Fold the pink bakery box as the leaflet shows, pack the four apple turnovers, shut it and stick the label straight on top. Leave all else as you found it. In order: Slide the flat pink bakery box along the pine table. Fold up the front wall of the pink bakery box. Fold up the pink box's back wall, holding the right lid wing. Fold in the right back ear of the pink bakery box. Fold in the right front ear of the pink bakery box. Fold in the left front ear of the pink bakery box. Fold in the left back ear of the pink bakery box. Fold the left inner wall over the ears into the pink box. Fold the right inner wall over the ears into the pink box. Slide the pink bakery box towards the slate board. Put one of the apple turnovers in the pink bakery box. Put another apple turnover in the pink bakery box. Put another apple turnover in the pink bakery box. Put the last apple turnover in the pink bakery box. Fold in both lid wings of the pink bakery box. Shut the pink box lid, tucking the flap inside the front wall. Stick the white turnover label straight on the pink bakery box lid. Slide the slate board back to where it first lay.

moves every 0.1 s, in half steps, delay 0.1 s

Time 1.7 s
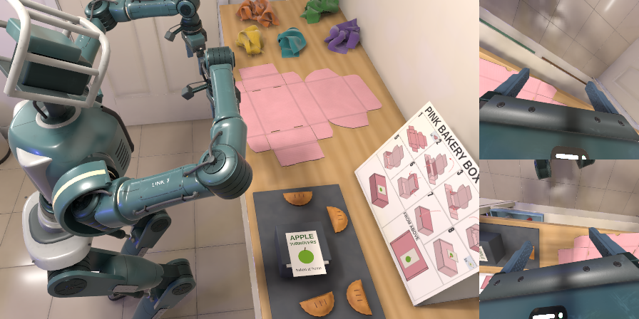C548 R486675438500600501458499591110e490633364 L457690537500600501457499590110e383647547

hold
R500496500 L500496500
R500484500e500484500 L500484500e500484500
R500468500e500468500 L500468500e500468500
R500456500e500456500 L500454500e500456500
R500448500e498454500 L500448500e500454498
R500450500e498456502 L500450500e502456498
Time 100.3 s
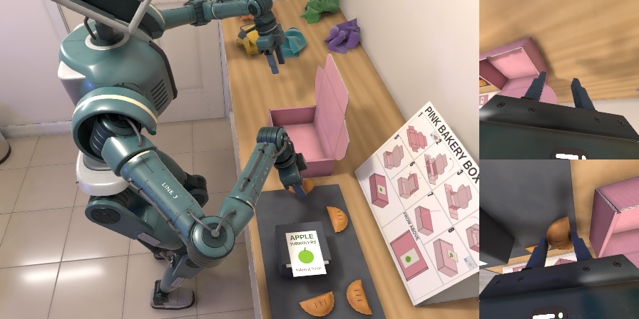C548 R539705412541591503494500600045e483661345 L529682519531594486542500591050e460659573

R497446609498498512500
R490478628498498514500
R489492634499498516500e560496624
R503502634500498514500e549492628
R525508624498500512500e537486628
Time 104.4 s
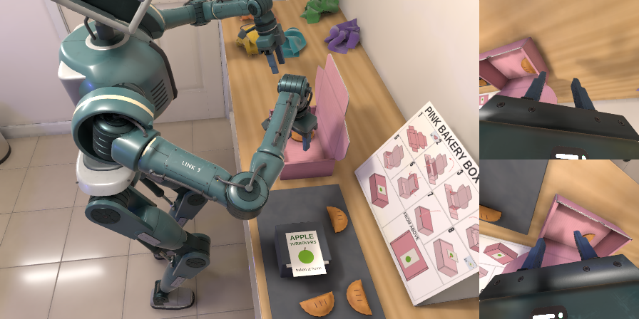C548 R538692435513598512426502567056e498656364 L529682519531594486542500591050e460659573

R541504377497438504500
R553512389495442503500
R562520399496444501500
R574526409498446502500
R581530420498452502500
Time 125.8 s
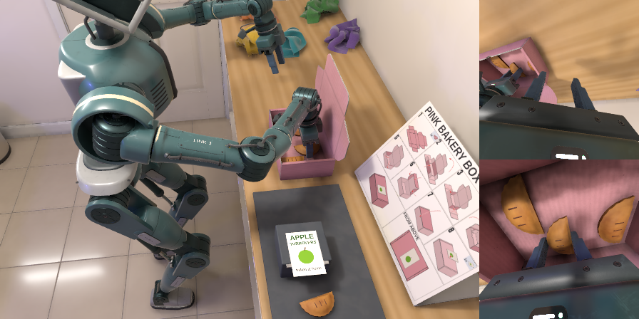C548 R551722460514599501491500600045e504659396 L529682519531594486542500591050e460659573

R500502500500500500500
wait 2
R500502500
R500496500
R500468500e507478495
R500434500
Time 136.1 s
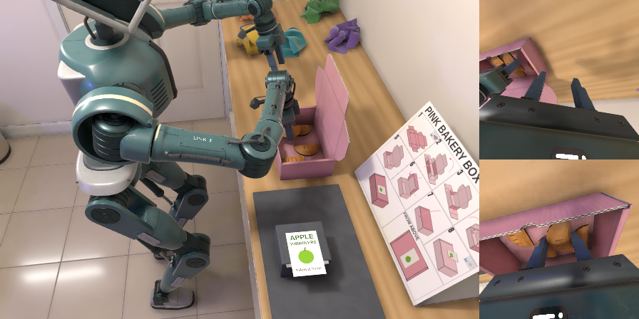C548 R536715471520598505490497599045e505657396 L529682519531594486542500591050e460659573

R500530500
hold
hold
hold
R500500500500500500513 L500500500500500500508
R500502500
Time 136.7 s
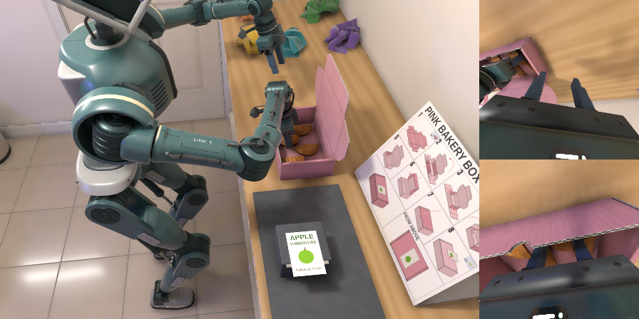C548 R536722471521598505490497599045e504660397 L529682519531594486542500591050e460659573

hold
hold
R500498500
R498490500
R490454496
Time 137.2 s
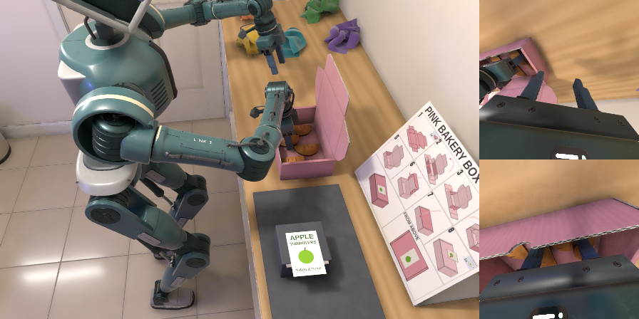C548 R536722471521598505490497599058e504660397 L529682519531594486542500591058e460659573

R483418493 L502498500498502500500
R491412484 L510494502491518494500
R507428471500498500500 L524488504484536487500
R530450446502496500500e503466448 L539482507473556481500
R544462418502494498500e495474422 L552478507466572476500
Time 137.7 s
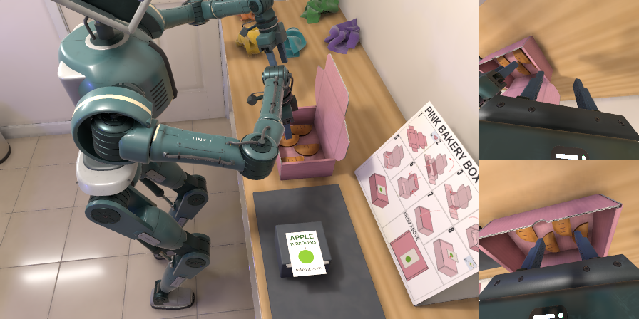C548 R534706468521598506490496599058e506653392 L531681519532592476553503585058e458660574

R556466396503492496500e487480409 L564480507462578473500
R557466392505488497500e481484409 L569488500462576471500
R546466408507484495500 L571494490470564477500
R528470430507482493500 L566498481477550482500
R518470444507480493500 L563498476480542484500
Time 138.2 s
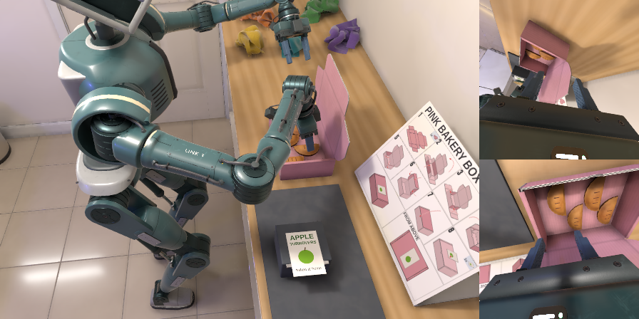C548 R547696444523597512480493598058e502648370 L547677519520571433594507534058e466663567

R515466438510472491500 L552500479484534487500
R512452421521448483500 L533502487491520490500
R505446410528428476500 L515502494499508496500
R504450417531422473500
R509460437529422473500
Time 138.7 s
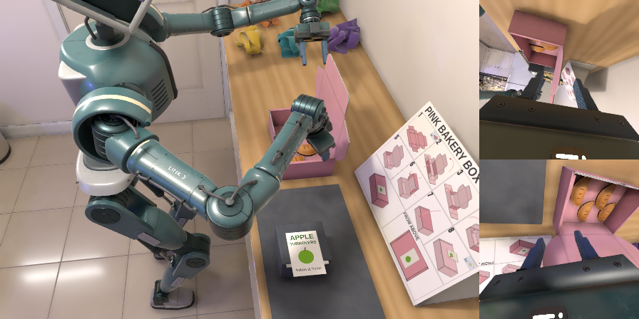C548 R550685425526590535445484582058e490647348 L558677515507561421600500509058e480659553

R524472455529426474500
R537480472529426474500e505518509
R549488488526430476500e538516541
R557492500524436478500
R555496509522444479500
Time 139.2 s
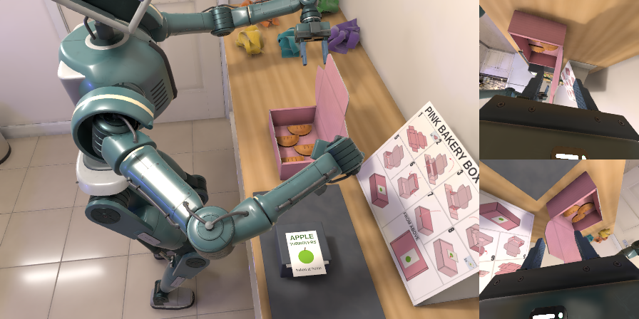C548 R557677413510571569404488525058e485651344 L558677515507562422600500509058e480658553

R547498512517456483500
R531498511510472488500
hold
R502500500500498498500
hold
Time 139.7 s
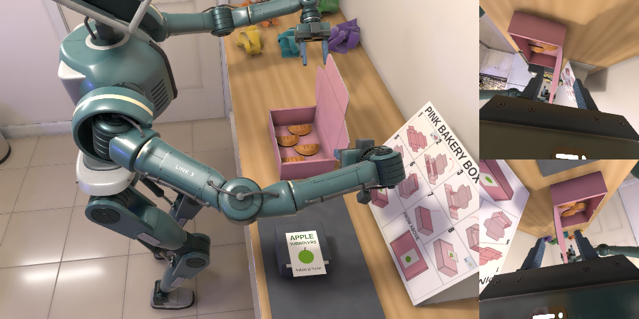C548 R567677416493561579400500491058e497652360 L558677515507562422600500509058e480659553

hold
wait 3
L500498502
hold
hold
hold
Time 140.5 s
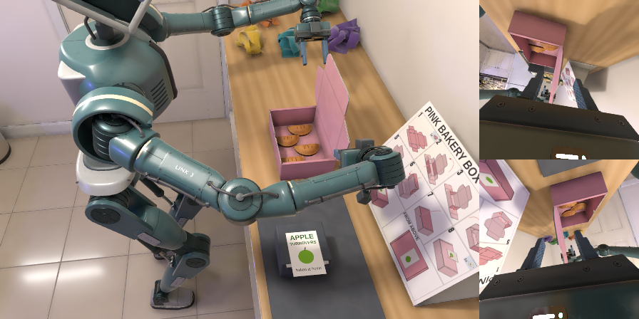C548 R567677416493561579400500491058e497652360 L558677515507562422600500509058e480658553

R501516518500500500468 L503516482500500500468
R499530538 L506530463
R500538549 L508540453
R500534545 L507534457
R500526536 L504528464
R500520526 L504518474
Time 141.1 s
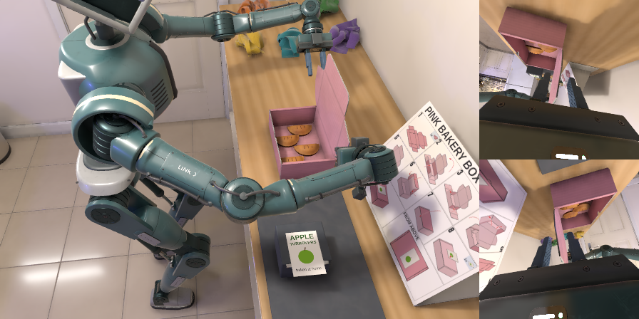C548 R567683424493562579400500491028e498655364 L559683507507562421600500509029e481663550

R500512512 L504510489
hold
L500500500
hold
hold
R500498500500500500474 L500500502500500500474
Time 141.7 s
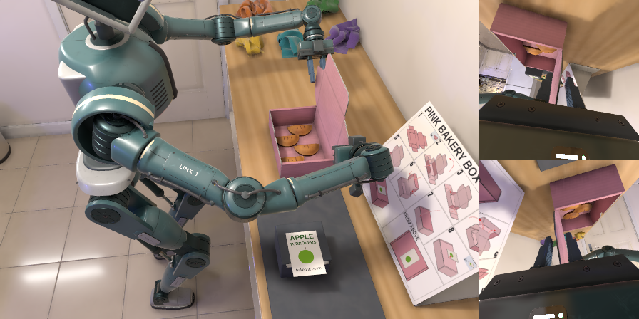C548 R567686428493562579400500491026e498657365 L560686503507562422600500509026e482664548

hold
L500500500
hold
hold
hold
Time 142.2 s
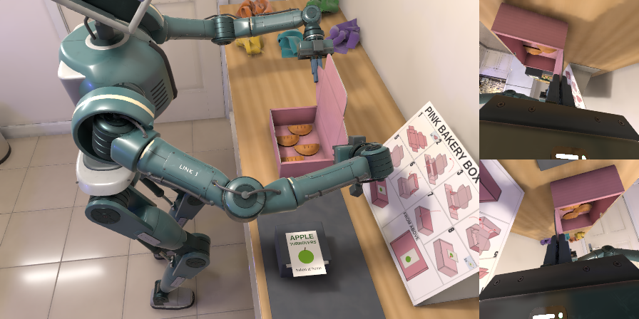C548 R567686428493562579400500491003e498657365 L560686504507562421600500509002e482664548

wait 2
R498500500500504500500 L500500500500494500500
R492502501500524500500e474506451 L494500497500476500500
R486502502500544500500 L487502496502456500500
R477502502498560500500 L479502492502442500500
R475504504498568502500 L475502490502432500500
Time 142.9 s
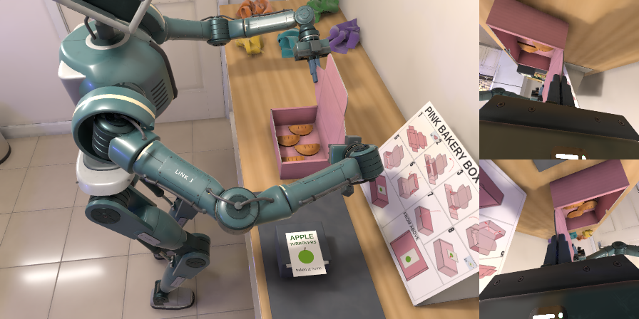C548 R566686428506562579400500508002e493658356 L559686503520562424597500525002e475669554

R477504506500568502500 L478502488502432500500e430516555
R478504508500562500500 L480504486502438500500
R480504511500556502500e479496478 L484504487502444500500
R482504513500554502500e490514496 L487504483502446502500
R483506513500556500500 L487506482502444502500
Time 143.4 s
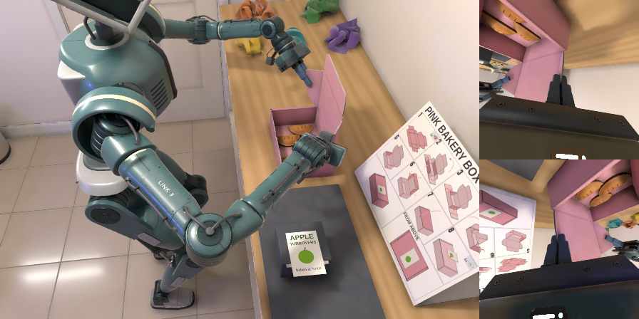C548 R560686429549560563420501560002e481656341 L553686500560560447567499574002e458674566

R487506518500558500500 L487506480502442500500
R488506520502562498500 L490508478500440498500
R490506521503564496500 L492508476500438498500
R490506523505564495500 L492510474499438496500
R490508521506560489500 L492512474498440489500
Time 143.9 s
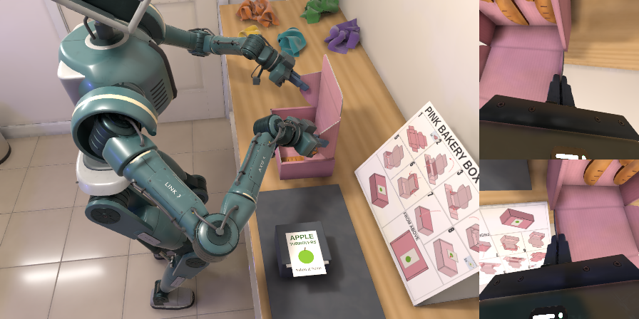C548 R555686434577557529464502593002e485667350 L550686496581557485519499598002e460684557

R488510520509556483500e526546584 L490514476497446483500
R484516511509536473500 L483520483498466475500
R479520505508512465500 L479524490502488466500
R476524498505498460500 L476528496506502463500
R478524498505496460500 L476530498508504463500
